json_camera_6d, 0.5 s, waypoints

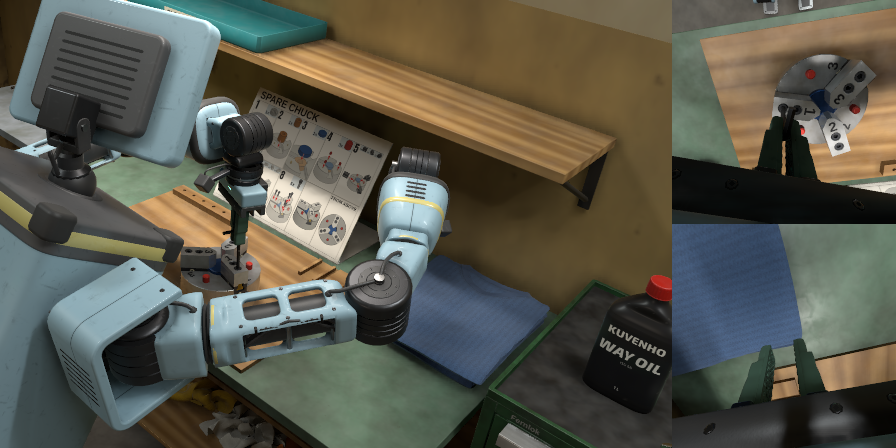R 120 83 1343, -11 86 50, -65 32 -69, 22. L -185 23 1339, -14 86 49, -49 -49 72, 6. Base. Camera 893, 11 -86 -50
{"right": {"position": [0.120, 0.083, 1.343], "rotation": [0.754, 0.397, -0.523, -0.647, 0.317, -0.693], "gripper": 0.022}, "left": {"position": [-0.185, 0.023, 1.339], "rotation": [-0.860, 0.138, -0.492, -0.492, -0.486, 0.722], "gripper": 0.006}, "base": [0.000, 0.000, 0.000]}

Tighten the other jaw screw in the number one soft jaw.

{"right": {"position": [0.120, 0.083, 1.343], "rotation": [0.754, 0.397, -0.523, -0.647, 0.316, -0.694], "gripper": 0.022}, "left": {"position": [-0.184, 0.023, 1.342], "rotation": [-0.899, -0.327, 0.292, 0.415, -0.417, 0.809], "gripper": 0.000}, "base": [0.000, 0.000, 0.000]}
